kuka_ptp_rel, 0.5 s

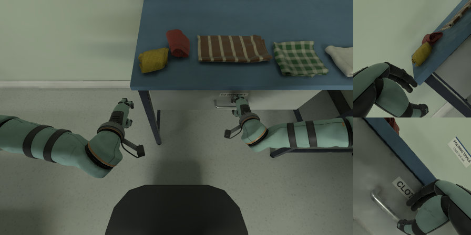R joints 59 62 -97 112 -4 -81 145, 507 -236 722, 50 0 -86, 86 0 50, 27, tips 13 20 104, 18 59 105, 3 59 105. L joints 60 59 -89 143 26 -119 144, 411 152 829, 44 0 -90, -90 0 -44, 34, tips 13 -16 104, 18 -63 106, 3 -62 106. Torso joints 194. Base. Head 0 52. Camera 161 0 1294, 46 0 -89, 0 -100 0

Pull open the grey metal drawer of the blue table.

R: PTP_REL {A1 -0.54, A2 -1.45, A3 0.02, A4 -2.91, A5 -1.19, A6 1.43, A7 0.43}
R: GRIP(27.6)
L: GRIP(33.8)
